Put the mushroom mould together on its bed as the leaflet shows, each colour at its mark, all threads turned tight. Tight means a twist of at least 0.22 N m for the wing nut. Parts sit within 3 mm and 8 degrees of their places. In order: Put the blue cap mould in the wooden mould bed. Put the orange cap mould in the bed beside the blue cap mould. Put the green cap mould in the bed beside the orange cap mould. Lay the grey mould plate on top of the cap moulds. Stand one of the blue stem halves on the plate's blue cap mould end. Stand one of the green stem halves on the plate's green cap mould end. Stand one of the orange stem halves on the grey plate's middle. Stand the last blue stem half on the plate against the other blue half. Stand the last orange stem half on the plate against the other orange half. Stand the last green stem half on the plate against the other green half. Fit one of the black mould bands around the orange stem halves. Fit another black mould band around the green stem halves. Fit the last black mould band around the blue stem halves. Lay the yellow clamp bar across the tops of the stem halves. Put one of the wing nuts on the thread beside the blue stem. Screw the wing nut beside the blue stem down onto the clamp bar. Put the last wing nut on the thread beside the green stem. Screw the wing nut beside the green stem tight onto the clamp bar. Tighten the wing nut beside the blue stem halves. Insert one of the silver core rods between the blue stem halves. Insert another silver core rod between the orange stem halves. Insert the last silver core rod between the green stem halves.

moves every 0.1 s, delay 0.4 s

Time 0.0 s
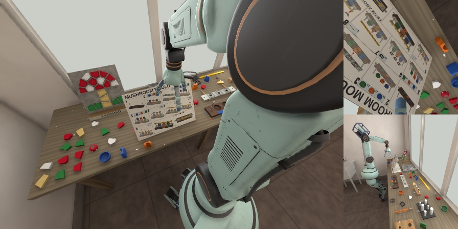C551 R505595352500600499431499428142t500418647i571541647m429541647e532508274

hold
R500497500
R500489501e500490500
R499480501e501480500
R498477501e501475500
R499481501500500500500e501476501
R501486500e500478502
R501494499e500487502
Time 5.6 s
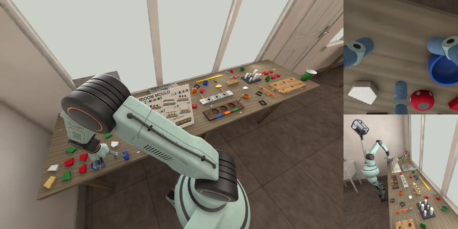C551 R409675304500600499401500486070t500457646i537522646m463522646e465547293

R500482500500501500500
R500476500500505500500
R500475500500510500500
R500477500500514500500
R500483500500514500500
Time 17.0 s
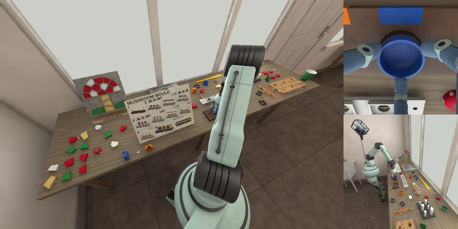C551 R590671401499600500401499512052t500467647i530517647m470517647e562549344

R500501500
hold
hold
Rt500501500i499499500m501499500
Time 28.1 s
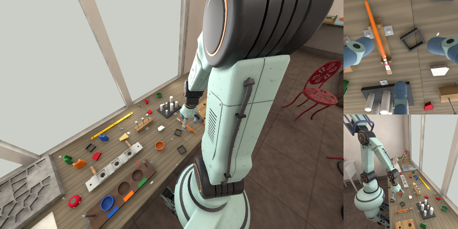C551 R526643348500600500400500493071t500456646i537521646m462522647e528511294

B504474500
B504476500
B503478500
B503480500
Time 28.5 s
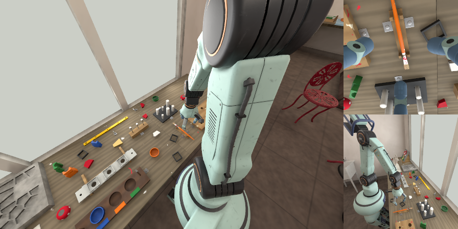C551 R526643348500600500400500493071t500456646i537521646m462522647e528511294

B503482500
B503484500
B502486500
B502489500
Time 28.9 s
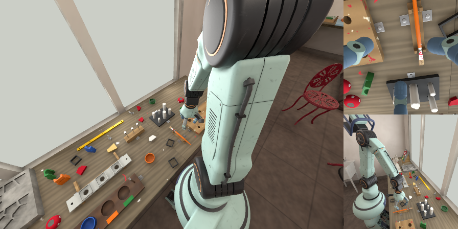C551 R526643348500600500400500493071t500456646i537521646m462522647e528511294

B501491501
B501493501
B501494500
hold
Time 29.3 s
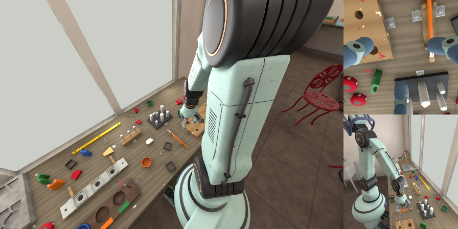C551 R526643348500600500400500493071t500456646i537521646m462522647e529511294

hold
hold
hold
hold
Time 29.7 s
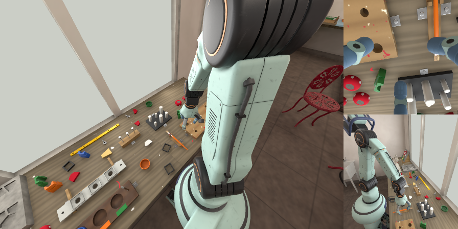C551 R526643348500600500400500493071t500456646i537521646m462522647e529511295

R491502498500499500500
R480504495
R468505491500498500500
R459507488500497500500
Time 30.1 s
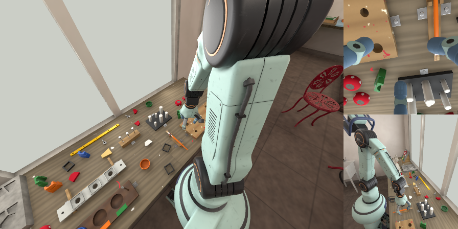C551 R526643348500600500400500493071t500456646i537521646m462522647e529511295

R455508484500497501500
R454508481500497501500
R454508476499496501500
R455508473499496501500
